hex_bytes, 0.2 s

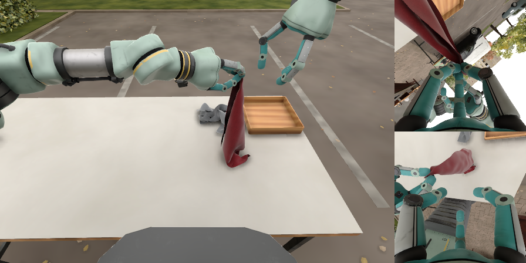R 190 211 413, -27 96 0, 82 23 -52, 58, tips 0 -37 147, 32 18 147, -32 19 147. L 103 240 449, 83 35 44, -38 -21 90, 0, tips 0 8 148, 4 -3 146, -6 -7 148. Base. Head 0 45. Camera 1397, 0 71 70, 100 0 0

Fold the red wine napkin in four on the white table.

88E9148B28627B293496E8008008008008008008008008007A680B75C890881804EA2800800800800800800800800800800800800800800
